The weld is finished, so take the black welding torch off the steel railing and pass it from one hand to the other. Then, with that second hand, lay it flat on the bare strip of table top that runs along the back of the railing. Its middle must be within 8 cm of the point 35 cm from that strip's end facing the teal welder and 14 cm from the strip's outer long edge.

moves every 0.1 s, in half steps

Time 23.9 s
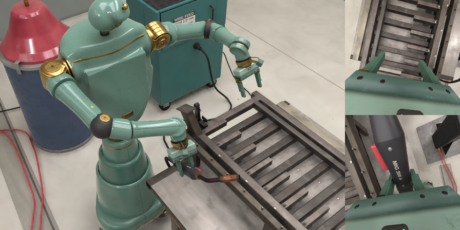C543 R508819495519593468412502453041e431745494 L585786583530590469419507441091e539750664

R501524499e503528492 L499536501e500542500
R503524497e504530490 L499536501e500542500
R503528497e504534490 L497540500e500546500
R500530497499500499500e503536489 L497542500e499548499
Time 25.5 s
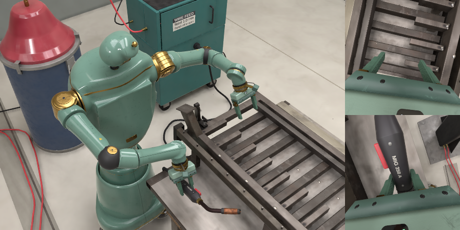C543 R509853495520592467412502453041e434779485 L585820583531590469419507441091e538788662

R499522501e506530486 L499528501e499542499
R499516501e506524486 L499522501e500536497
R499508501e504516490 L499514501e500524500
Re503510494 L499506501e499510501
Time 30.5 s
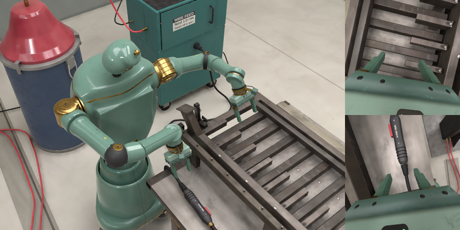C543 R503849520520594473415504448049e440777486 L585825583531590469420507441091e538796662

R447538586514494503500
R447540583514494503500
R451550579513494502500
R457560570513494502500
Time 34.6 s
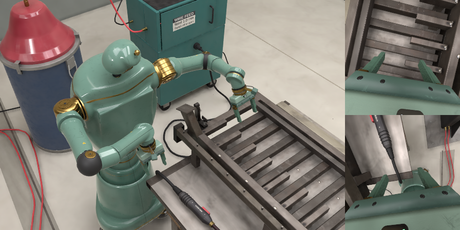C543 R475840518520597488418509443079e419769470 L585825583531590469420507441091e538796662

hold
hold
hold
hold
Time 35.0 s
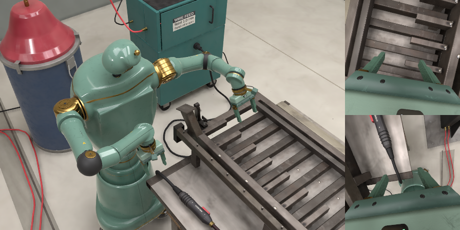C543 R475840518519597488418509443079e419769470 L585825583531590469420507441091e538796662

R500500500
hold
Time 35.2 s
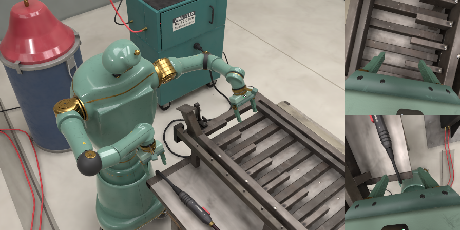C543 R475840518519597488418509443079e419769470 L585825583531590469420507441091e538796662

hold
hold
hold
hold
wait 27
done
